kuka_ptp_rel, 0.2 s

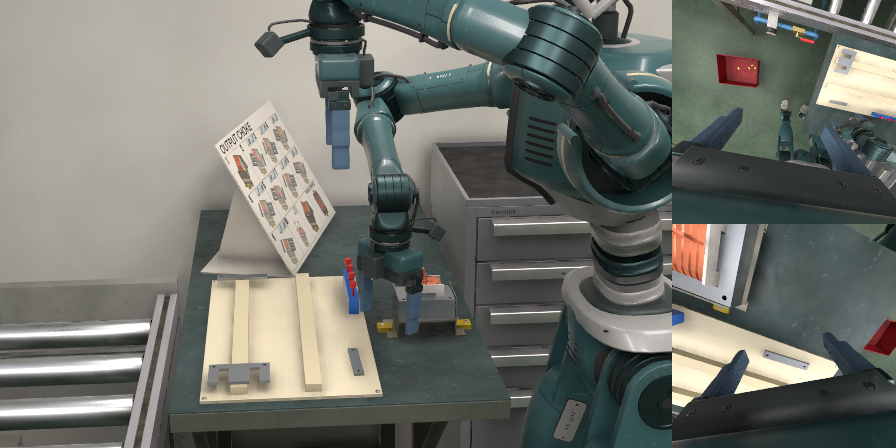R joints 78 32 -108 119 -112 75 57, 329 -96 72, 1 -2 -100, -57 82 -3, 104. L joints 135 46 -111 96 -59 100 -133, 430 235 442, 0 0 -100, 0 -100 0, 110. Torso joints 481. Base. Camera 515 1585 788, -6 -95 -31, -100 6 -1

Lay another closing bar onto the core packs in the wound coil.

R: PTP_REL {A1 -1.10, A2 -0.74, A3 1.45, A4 -2.01, A5 -0.41, A6 0.45, A7 6.78}
L: PTP_REL {A1 -0.03, A2 0.05, A3 -0.02, A4 -0.03, A5 -0.03, A6 -0.01, A7 -0.07}
